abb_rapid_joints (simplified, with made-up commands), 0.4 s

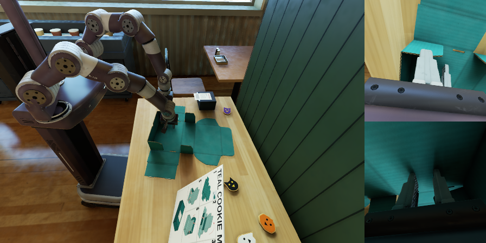R joints -22 54 56 32 36 36 -97, 488 63 799, 0 37 -93, -100 0 0, 30. L joints -8 38 35 83 2 26 -83, 442 129 868, -5 -1 -100, 100 0 -5, 0. Torso joints 764. Base. Camera 598 -668 1545, -4 72 -69, 100 9 3
T_ROB_R: MoveAbsJ [-21.5,53.8,55.7,31.9,36.0,36.0,-97.4], v10, fine, tool0;
T_ROB_R: g_MoveTo 29.6;
T_ROB_L: MoveAbsJ [-8.4,38.0,35.2,83.4,1.8,26.3,-83.1], v10, fine, tool0;
T_ROB_L: g_MoveTo 0.0;
Set_torso [764.0];
Set_base [0.0,0.0,0.0];

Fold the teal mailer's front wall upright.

T_ROB_R: MoveAbsJ [-22.1,44.6,58.0,39.2,29.6,35.4,-91.7], v100, fine, tool0;
T_ROB_R: g_MoveTo 30.0;
T_ROB_L: MoveAbsJ [-8.2,40.2,34.9,81.3,1.8,25.9,-83.2], v40, fine, tool0;
T_ROB_L: g_MoveTo 0.2;
Set_base [-0.1,-0.1,0.0];
